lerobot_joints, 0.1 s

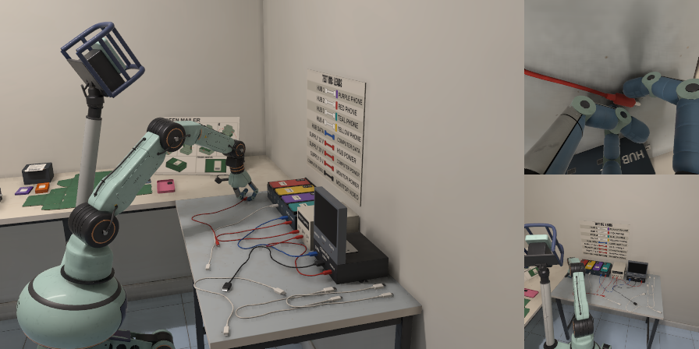R joints -35 32 73 -6 50 -7, 535 367 -1, 17 17 -97, 71 66 24, 31, tips 0 28 102, 19 11 133, -18 11 133. Torso joints 74. Base. Camera 170 -1496 710, 22 93 -30, 97 -24 -2
{"j1.pos": -34.5, "j2.pos": 32.1, "j3.pos": 73.2, "j4.pos": -6.4, "j5.pos": 50.1, "j6.pos": -6.7, "grip.pos": 22, "thumb_x.pos": 0.0, "thumb_y.pos": 28.1, "thumb_z.pos": 101.7, "index_x.pos": 18.8, "index_y.pos": 11.0, "index_z.pos": 132.6, "middle_x.pos": -18.3, "middle_y.pos": 10.8, "middle_z.pos": 132.6, "t1.pos": 73.6, "forward.pos": 0.0, "left.pos": 0.0, "turn_left.pos": 0.0}

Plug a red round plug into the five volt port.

{"j1.pos": -34.5, "j2.pos": 32.0, "j3.pos": 73.2, "j4.pos": -6.4, "j5.pos": 50.2, "j6.pos": -6.7, "grip.pos": 22, "thumb_x.pos": 0.0, "thumb_y.pos": 28.1, "thumb_z.pos": 102.8, "index_x.pos": 19.0, "index_y.pos": 11.5, "index_z.pos": 131.9, "middle_x.pos": -18.3, "middle_y.pos": 10.9, "middle_z.pos": 132.0, "t1.pos": 73.6, "forward.pos": 0.1, "left.pos": 0.0, "turn_left.pos": 0.0}
